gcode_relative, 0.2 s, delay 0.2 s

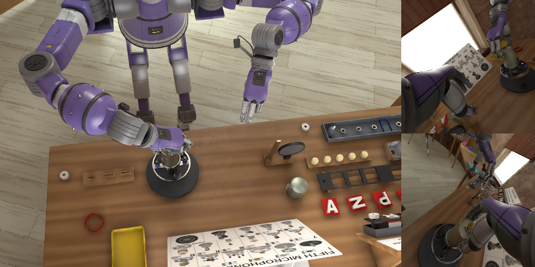R 541 -11 201, 1 -1 -100, -7 100 -1, 62, tips 15 8 125, 24 85 125, 7 85 126, -10 40 66. L 474 230 243, 20 -7 -98, -91 35 -21, 46, tips 15 -16 124, 24 -77 125, 6 -77 125, -10 -40 66. Base. Camera 988 -22 1147, -45 10 -89, 17 99 3

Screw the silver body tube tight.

T1 G91 G1 X-0.5 Y-0.6 Z0.2 A0.4 B0.1 C16.8 S61.4
T2 G91 G1 X0.0 Y0.0 Z0.0 A0.0 B0.0 C0.0 S46.6
